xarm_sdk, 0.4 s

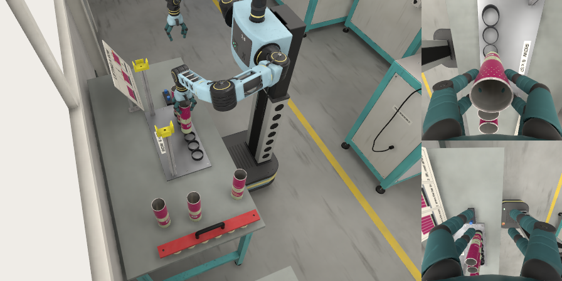R 314 -418 1071, 0 0 -100, -100 0 0, 59, tips 19 -38 131, 19 38 131, -19 38 131, -19 -38 131. L 421 41 979, 0 0 -100, 100 1 0, 40, tips 19 28 130, 19 -29 131, -19 -26 130, -19 26 130. Base. Camera 653 1019 2079, -21 -55 -81, -94 35 0
right.set_servo_cartesian([313.8, -417.9, 1071.0, 179.9, 0.0, -89.9])
right.set_gripper_position(451)
right.move_thumb(18.6, -37.7, 131.1)
right.move_index(18.6, 37.8, 131.3)
right.move_middle(-18.6, 37.8, 131.3)
right.move_ring(-18.6, -37.9, 131.3)
left.set_servo_cartesian([421.5, 40.7, 978.7, -179.9, -0.2, 90.8])
left.set_gripper_position(306)
left.move_thumb(19.0, 27.9, 130.0)
left.move_index(18.6, -28.5, 130.8)
left.move_middle(-18.6, -26.4, 130.4)
left.move_ring(-18.6, 25.9, 130.4)
base.move(0.0, 0.0, 0.0)

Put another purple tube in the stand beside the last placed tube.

right.set_servo_cartesian([313.6, -418.0, 1070.9, 179.9, 0.1, -89.9])
right.set_gripper_position(454)
right.move_thumb(18.6, -37.6, 131.1)
right.move_ring(-18.6, -38.3, 130.8)
left.set_servo_cartesian([414.5, -1.8, 964.3, -180.1, 0.3, 90.8])
left.set_gripper_position(188)
left.move_thumb(18.7, 12.2, 125.9)
left.move_index(18.6, -2.5, 122.8)
left.move_middle(-18.6, -3.7, 122.8)
left.move_ring(-18.6, 3.8, 123.3)
base.move(-0.1, 0.0, 0.0)
